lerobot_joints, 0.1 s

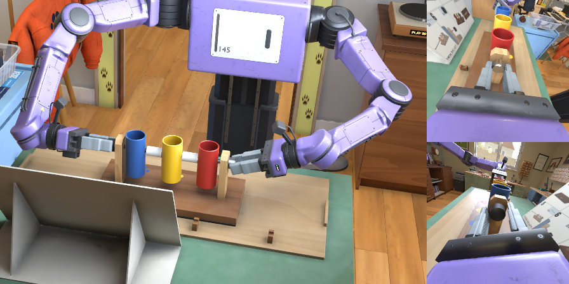R joints 98 51 37 62 67 -109 65, 555 -287 134, 5 100 1, 91 -4 40, 42. L joints 64 38 111 79 114 69 -94, 569 29 132, -5 -92 -38, -100 5 0, 27. Torso joints 769. Base. Camera 1998 94 1066, -85 -7 -52, -13 99 7
{"right_j1.pos": 98.0, "right_j2.pos": 50.8, "right_j3.pos": 37.4, "right_j4.pos": 61.7, "right_j5.pos": 67.1, "right_j6.pos": -109.2, "right_j7.pos": 65.0, "right_grip.pos": 45, "left_j1.pos": 64.5, "left_j2.pos": 38.0, "left_j3.pos": 110.9, "left_j4.pos": 79.1, "left_j5.pos": 114.2, "left_j6.pos": 68.9, "left_j7.pos": -94.0, "left_grip.pos": 29, "t1.pos": 769.3, "forward.pos": 0.0, "left.pos": 0.0, "turn_left.pos": 0.0}

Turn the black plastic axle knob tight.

{"right_j1.pos": 96.7, "right_j2.pos": 51.6, "right_j3.pos": 40.2, "right_j4.pos": 61.4, "right_j5.pos": 65.0, "right_j6.pos": -108.9, "right_j7.pos": 32.4, "right_grip.pos": 45, "left_j1.pos": 64.5, "left_j2.pos": 38.0, "left_j3.pos": 110.9, "left_j4.pos": 79.2, "left_j5.pos": 114.2, "left_j6.pos": 68.9, "left_j7.pos": -93.9, "left_grip.pos": 18, "t1.pos": 769.2, "forward.pos": -0.1, "left.pos": 0.0, "turn_left.pos": 0.0}
